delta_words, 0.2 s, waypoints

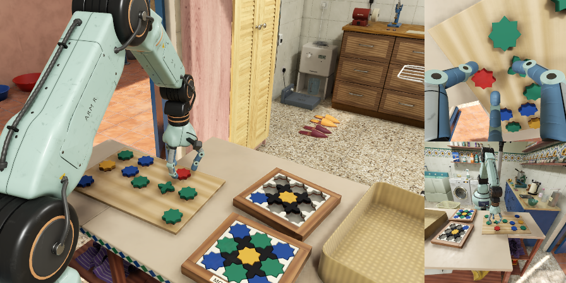R -92 568 881, 0 100 0, -99 0 -13, 59, tips 0 -37 147, 33 18 147, -33 19 147. Base. Camera 641, 0 48 88, 100 0 0

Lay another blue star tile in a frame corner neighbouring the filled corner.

R left 51 away 19 tipaway 0 open 1t500500500i500500500m500500500 B500500500
